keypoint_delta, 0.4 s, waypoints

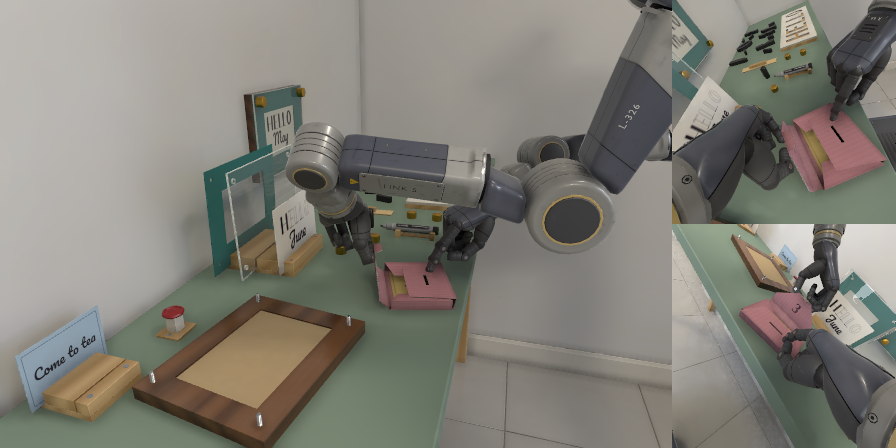R 203 367 751, -20 98 -5, -95 -20 -23, 0, tips 33 78 95, 29 109 122, 6 40 64, -10 38 58, -22 38 55. L 43 325 695, 27 96 -1, -2 -1 -100, 1, tips 17 -36 106, 18 -59 108, 6 -43 74, -10 -40 67, -21 -39 60. Base. Camera 1201, -1 35 94, 100 4 0

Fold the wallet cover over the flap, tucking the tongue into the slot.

R499502500503500500502500500t500500500i499497501m500500500r500499500l500500500 L570502499460509506460509497t501501500i500500500m500500501r500500500l501500500
